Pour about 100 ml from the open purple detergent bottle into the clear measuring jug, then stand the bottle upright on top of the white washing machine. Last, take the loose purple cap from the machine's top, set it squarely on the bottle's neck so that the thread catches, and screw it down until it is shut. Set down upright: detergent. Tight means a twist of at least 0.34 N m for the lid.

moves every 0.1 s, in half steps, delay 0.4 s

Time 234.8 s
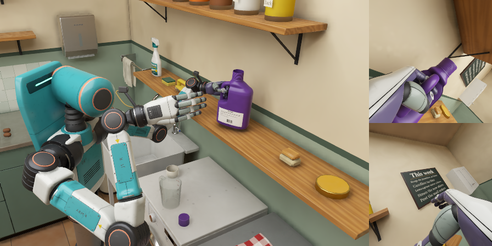C526 R502587473572508569565457437093t515490622i521603619m504605623r487605619l472601598e461665415 L550634618532501405407517469000t516447613i525448619m506461607r490464602l479453603e462684609

Lt501487492m502508490l502507496
L495490497503500492500t501487493m502509489l503506495
L493490498
Ll503504496
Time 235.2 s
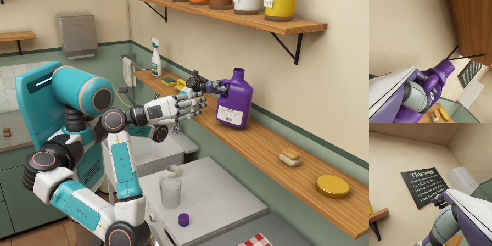C526 R502587473572508569565457437093t515490622i521603619m504605623r487605619l472601598e461665415 L550632618532500405407521469000t515447614i524448619m506462606r490466599l480457601e463684608

L493488495t500487493 E498501
Lt500488494m503509488 E482511
E453529
Lt500489494m503510487 E419549
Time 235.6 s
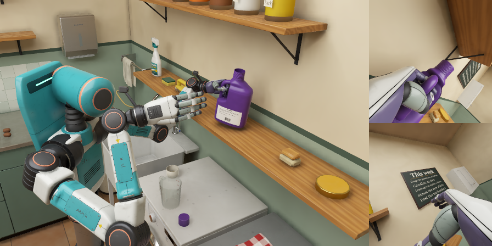C526 R502587473572508569565457437093t515490622i521603619m504605623r487605619l472601598e461665415 L550632618532500405408522469000t515448614i524449619m506463606r490467598l482462598e463684608

E395564
E386570
R493498496 E396563
E424547
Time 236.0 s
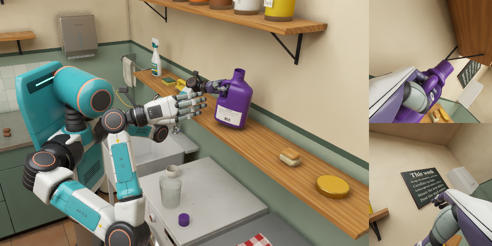C526 R502587473572508569565457437093t515490622i521603619m504605623r487605619l472601598e461665415 L550632618532500405408522469000t515448614i524449619m506463606r490467598l482463597e463684608

hold
Lm504510487
hold
hold
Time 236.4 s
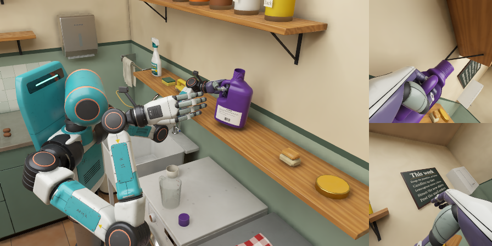C526 R502587473572508569565457437093t515490622i521603619m504605623r487605619l472601598e461665415 L550632618532500405408522469000t515449614i524449619m506463606r490467598l482463597e463684608

hold
hold
hold
L471488493
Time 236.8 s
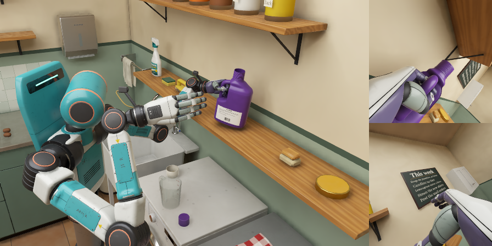C526 R502587473572508569565457437093t515490622i521603619m504605623r487605619l472601598e461665415 L550632618532500405408522469000t516449614i524449619m506464606r490467598l482464597e463684608

L445488491
L419486486
L401484485
L395484484
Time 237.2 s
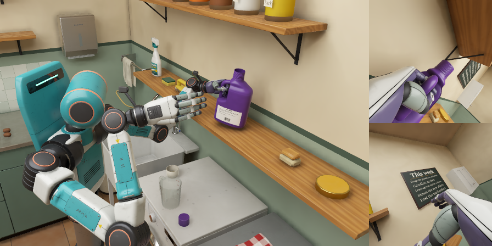C526 R502587473572508569565457437093t515490622i521603619m504605623r487605619l472601598e461665415 L550632618532500405408522469000t516449614i524449619m506464606r490467598l481463597e463684608

L397486483
L399486483
L399488483
L397488485
